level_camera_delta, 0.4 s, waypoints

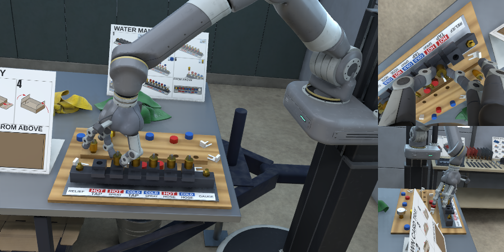R -135 599 854, -10 99 8, -82 -13 56, 20, tips 0 -22 175, 30 95 176, 0 21 177, -30 95 176. Camera 707, 5 49 87, 99 -10 0

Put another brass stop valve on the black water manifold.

R500502500500500500508t500497500i500500500m500503500r500500500
